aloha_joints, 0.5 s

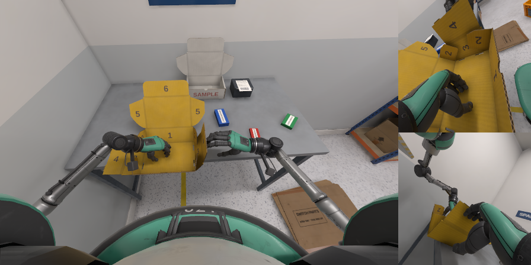R joints 0 33 -19 96 125 -66 -98, 352 -64 946, 8 81 -59, 6 58 81, 75, tips 15 2 125, 21 91 125, 4 92 125, -13 92 122, -27 94 107. L joints -3 43 -18 115 58 -61 -33, 361 172 868, -1 0 -100, -53 85 1, 32, tips 15 -23 124, 21 -70 126, 4 -71 125, -12 -71 121, -28 -73 109. Torso joints 367. Base. Head 0 52. Camera 84 -1 1417, 60 0 -80, 0 -100 0
[-0.061, 0.758, -0.311, 2.012, 1.012, -1.063, -0.571, 0.33, 0.015, -0.023, 0.124, 0.021, -0.070, 0.126, 0.004, -0.071, 0.125, -0.012, -0.071, 0.121, -0.028, -0.073, 0.109, -0.006, 0.580, -0.327, 1.672, 2.181, -1.148, -1.703, 0.78, 0.015, 0.002, 0.125, 0.021, 0.091, 0.125, 0.004, 0.092, 0.125, -0.013, 0.092, 0.122, -0.027, 0.094, 0.107, 0.367, 0.000, 0.000, 0.000, -0.001, 0.899]

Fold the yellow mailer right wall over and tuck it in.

[-0.057, 0.750, -0.331, 1.988, 0.991, -1.065, -0.575, 0.37, 0.015, -0.023, 0.124, 0.022, -0.076, 0.127, 0.004, -0.072, 0.126, -0.012, -0.070, 0.122, -0.028, -0.073, 0.109, 0.251, 0.458, -0.542, 1.537, 2.049, -1.159, -1.604, 0.79, 0.015, 0.002, 0.125, 0.021, 0.093, 0.125, 0.004, 0.092, 0.125, -0.013, 0.093, 0.122, -0.028, 0.095, 0.108, 0.367, 0.000, 0.000, 0.000, -0.002, 0.899]
